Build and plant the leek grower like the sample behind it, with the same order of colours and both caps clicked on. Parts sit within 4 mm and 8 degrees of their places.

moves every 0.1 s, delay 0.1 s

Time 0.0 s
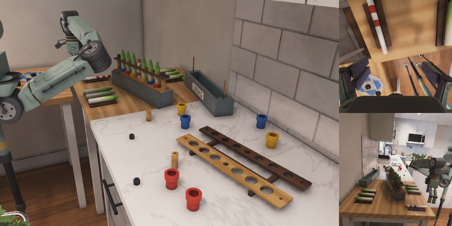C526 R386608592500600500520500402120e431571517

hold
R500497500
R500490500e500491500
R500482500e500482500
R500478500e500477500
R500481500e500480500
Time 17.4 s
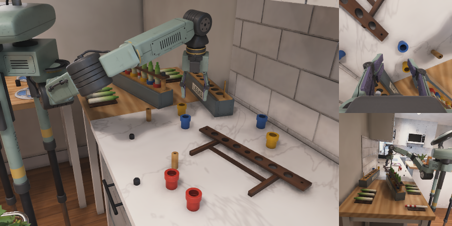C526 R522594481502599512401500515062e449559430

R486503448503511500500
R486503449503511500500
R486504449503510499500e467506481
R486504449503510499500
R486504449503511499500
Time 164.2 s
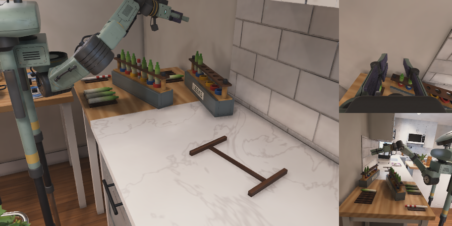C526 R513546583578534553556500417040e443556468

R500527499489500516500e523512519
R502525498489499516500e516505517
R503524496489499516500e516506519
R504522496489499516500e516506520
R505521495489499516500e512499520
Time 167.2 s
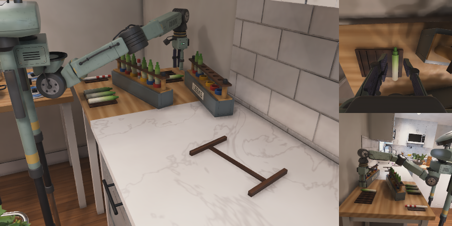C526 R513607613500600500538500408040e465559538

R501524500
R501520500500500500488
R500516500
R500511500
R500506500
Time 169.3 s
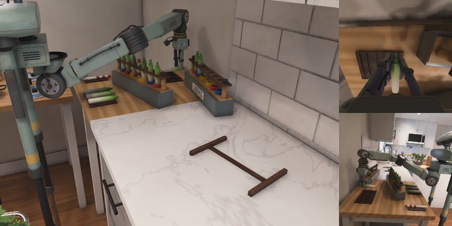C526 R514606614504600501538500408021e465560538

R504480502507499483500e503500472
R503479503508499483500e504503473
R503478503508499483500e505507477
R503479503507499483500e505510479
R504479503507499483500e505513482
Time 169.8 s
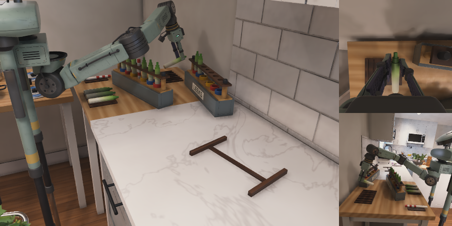C526 R516594616534593515540500408021e467560525

R504478503508499483500e505514484
R504477502508499483500e502508482
R504476501508499483500e499499482
R503476501508498483500e497496482
R503477502507498483500e500505485
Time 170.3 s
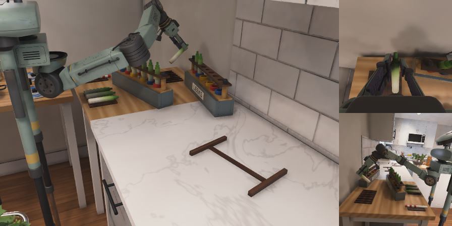C526 R518581617561574528542500409021e468564516

R504476501507498483500e503512489
R504474500508498484500e501508487
R504472499509498483500e498502484
R504472499509498483500e498502485
R504470498509498483500
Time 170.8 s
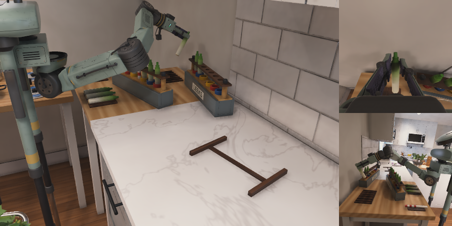C526 R519567617579547540545500411021e468567508

R505469497509497484500
R506466495509496484500
R507465491508496484500
R509463485509496484500
R512463480509495485500
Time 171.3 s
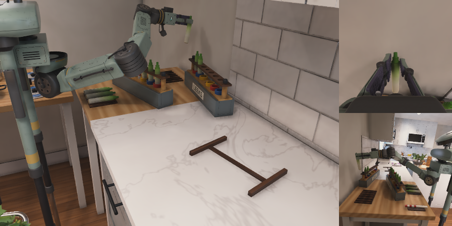C526 R523550614585515550551500414021e467569499

R516470475508494487500e497522473
R517479472507494490500
R517488475505495493500
R514495481503496496500
R508499490501497498500
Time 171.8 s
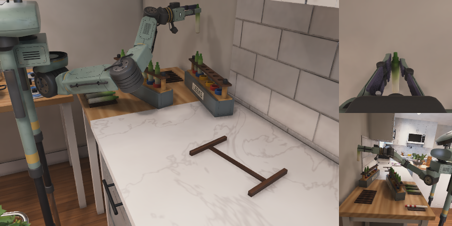C526 R531537601580492559559500419021e464579484

R503500497501499499500
hold
R500501501
hold
B494497501
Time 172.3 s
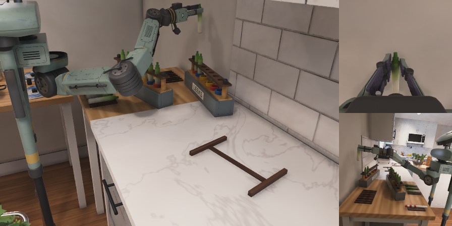C526 R532537600580491560560500420021e464580483

B484493502
B473487503
B462482504
B454479505
B448476505
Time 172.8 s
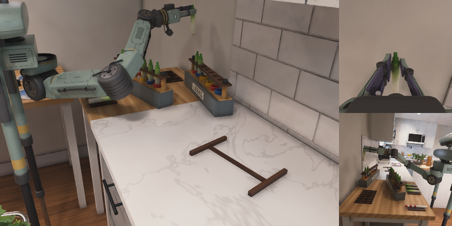C526 R522538591579491560561500421021e456581476

B444474506
B441473507
B442473507
B444474506
B450476505
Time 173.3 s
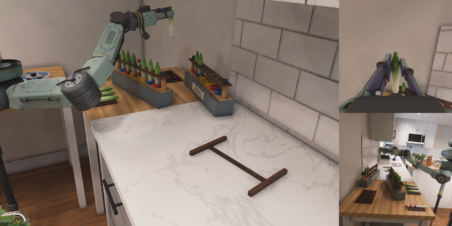C526 R496538571578491562563500422021e434581454

B456479505
B465484504
B475489503
B486494502
hold
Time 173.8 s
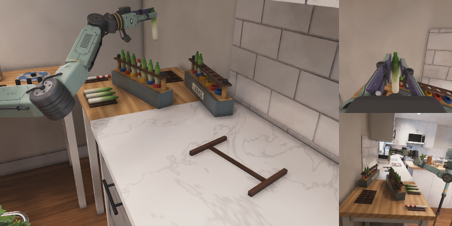C526 R480537557577491563564500423021e418581438

hold
hold
hold
hold
R500500500
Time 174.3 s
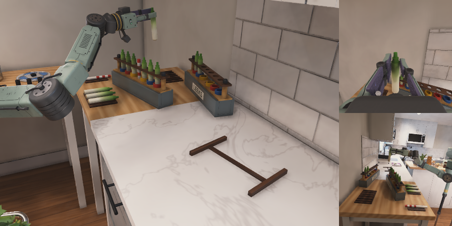C526 R480538557577491564564500423021e418581438

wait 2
R509502493501498499500
R519505487501496498500
R534512483501493499500
R542518485500490500500
R547523491498489502500
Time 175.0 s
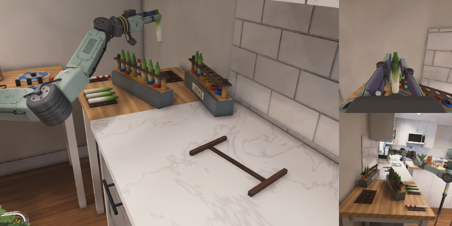C526 R488540553573489568568500427021e417584434

R544524499497489503500
R537520502497490503500
R532514501497493502500e480420528
R528508499497495502500e486439537
R527510502496495502500e499471538
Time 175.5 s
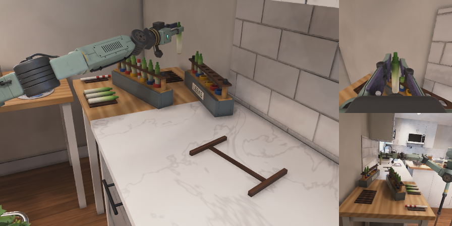C526 R510551552559495581581500441021e410559438

R536517507497497502500e514501538
R543522512498499502500e523518542
R542522514499500501500e523524543
R535518513
R527514511
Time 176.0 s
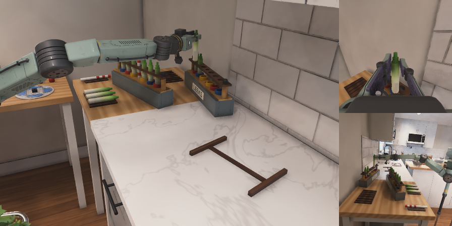C526 R529560556554500584584500446021e417558460

R520511508
R511506504
hold
hold
hold
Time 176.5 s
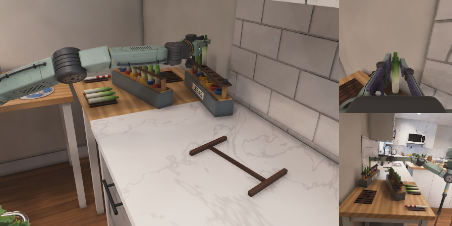C526 R537565560554500584584500446021e421566471

R500503500
R500506500
R500508500
R500510500
R500514500
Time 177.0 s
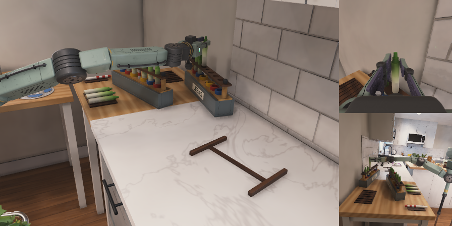C526 R537567560555500584584500445021e422567471

R500518500
R500523500
R500526500
R500526499
R500525500
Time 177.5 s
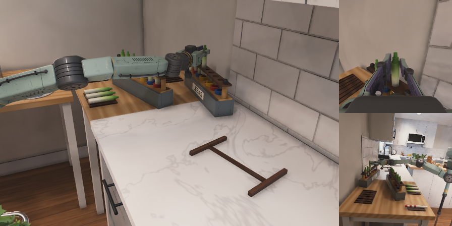C526 R537577560555500584584500445021e423572467

R500520500
R500517500
R500511500
R500506500
hold
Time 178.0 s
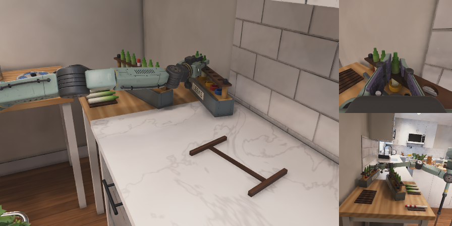C526 R537587560555500584584500445021e425578466

hold
hold
R500500500499500500510
R500499500
hold
hold
